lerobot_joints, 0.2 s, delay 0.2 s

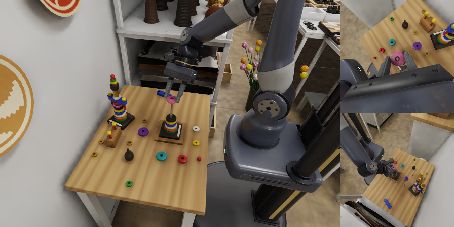R joints 25 19 110 42 62 61, 407 -15 202, 20 55 -81, 94 -34 0, 39. Torso joints 471. Base. Camera 310 577 677, 12 -72 -68, -98 -19 2
{"j1.pos": 24.6, "j2.pos": 19.4, "j3.pos": 110.1, "j4.pos": 41.7, "j5.pos": 61.7, "j6.pos": 61.0, "grip.pos": 35, "t1.pos": 471.5, "forward.pos": 0.0, "left.pos": 0.0, "turn_left.pos": 0.0}

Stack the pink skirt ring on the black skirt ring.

{"j1.pos": 24.7, "j2.pos": 26.5, "j3.pos": 112.7, "j4.pos": 45.8, "j5.pos": 54.7, "j6.pos": 53.1, "grip.pos": 27, "t1.pos": 471.5, "forward.pos": -0.2, "left.pos": 0.0, "turn_left.pos": 0.0}
